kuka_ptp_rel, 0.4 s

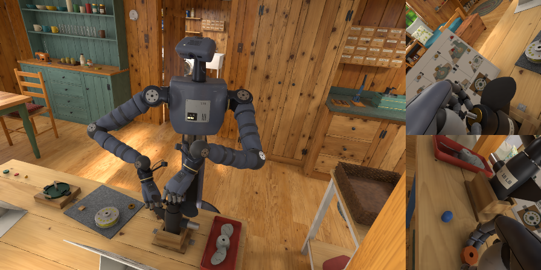R joints 23 59 -63 123 23 -48 39, 397 -178 16, 0 0 -100, 86 52 0, 28, tips 15 21 125, 24 63 126, 7 65 126, -10 41 66, -21 39 59. L joints 56 9 -56 92 43 -79 17, 543 -83 201, 0 0 -100, -68 73 0, 13, tips 18 -27 107, 17 -66 108, 6 -44 67, -10 -42 60, -21 -40 54. Torso joints 749. Base. Camera 1160 -40 806, -89 6 -46, 4 100 7

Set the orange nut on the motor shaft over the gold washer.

R: GRIP(10.0)
R: SET_thumb({thumb_x 2.2, thumb_y 16.1, thumb_z -3.9})
R: SET_index({index_x -0.7, index_y -2.8, index_z -1.3})
R: SET_middle({middle_x -1.2, middle_y -8.1, middle_z -3.1})
R: SET_ring({ring_x 0.0, ring_y -0.1, ring_z -2.6})
R: SET_little({little_x 1.4, little_y 0.0, little_z -3.2})
L: GRIP(0.0)
